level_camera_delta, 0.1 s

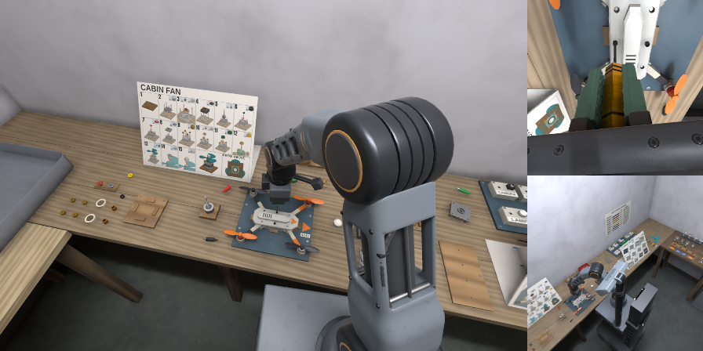R 43 626 408, 0 100 0, -2 0 -100, 17. Base. Head 8 52. Camera 748, 0 79 62, 100 0 0

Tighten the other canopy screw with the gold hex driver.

R500500501500498500484 B500500500
